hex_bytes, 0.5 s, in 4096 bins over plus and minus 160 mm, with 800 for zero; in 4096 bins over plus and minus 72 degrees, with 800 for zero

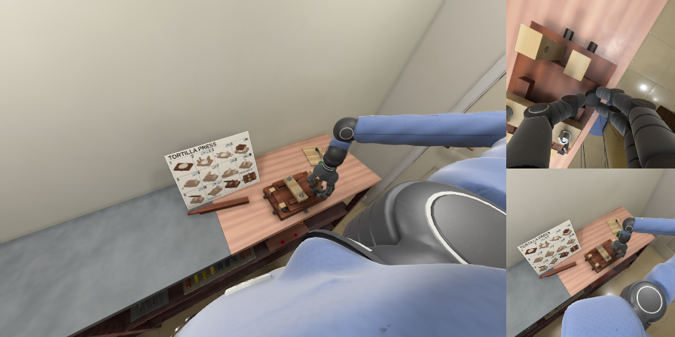R 322 722 479, 0 100 0, 75 0 -67, 15, tips 0 -19 176, 15 19 178, -15 19 178. Base. Head -30 49. Camera 1703, 0 75 66, 100 0 0

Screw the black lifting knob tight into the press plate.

8098037FE7F87FAA73E0380078182E80087D827800882823800800800800800
